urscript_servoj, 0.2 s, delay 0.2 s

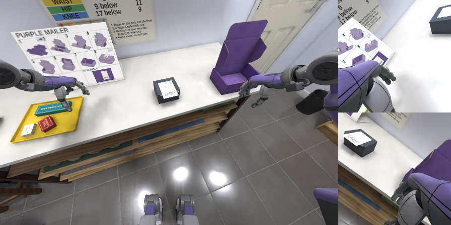R joints 41 65 -6 118 67 -77 9, 458 -320 142, -8 -3 -100, 94 34 -9, 44, tips 15 17 124, 21 76 126, 4 76 125, -13 77 122. L joints 74 85 -56 109 76 -52 15, 470 389 123, -9 2 -100, -98 19 9, 86, tips 16 2 124, 24 -99 126, 6 -98 125, -10 -40 66. Torso joints 426. Base. Head 0 56. Camera 159 0 491, 56 0 -83, 0 -100 0
servoj([0.7097, 1.1395, -0.1128, 2.0555, 1.1684, -1.3427, 0.1605]) # right
rq_move(138) # right
set_thumb([0.015, 0.017, 0.124]) # right
set_index([0.021, 0.076, 0.126]) # right
set_middle([0.004, 0.076, 0.125]) # right
set_ring([-0.013, 0.077, 0.122]) # right
servoj([1.2961, 1.4920, -0.9803, 1.8995, 1.3281, -0.9145, 0.2624]) # left
rq_move(27) # left
set_thumb([0.016, 0.002, 0.124]) # left
set_index([0.024, -0.099, 0.126]) # left
set_middle([0.006, -0.098, 0.125]) # left
set_ring([-0.010, -0.040, 0.066]) # left
set_torso([0.426])
set_base([0.000, 0.000, 0.0000])
set_head([0.0007, 0.9779])

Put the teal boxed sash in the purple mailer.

servoj([0.7111, 1.1391, -0.1142, 2.0554, 1.1676, -1.3437, 0.1609]) # right
rq_move(136) # right
set_thumb([0.015, 0.018, 0.125]) # right
set_index([0.022, 0.076, 0.126]) # right
set_middle([0.004, 0.076, 0.126]) # right
servoj([1.2214, 1.5450, -0.9817, 1.6039, 1.4200, -0.7417, 0.2017]) # left
rq_move(38) # left
set_thumb([0.015, 0.002, 0.124]) # left
set_index([0.024, -0.095, 0.126]) # left
set_middle([0.006, -0.095, 0.125]) # left
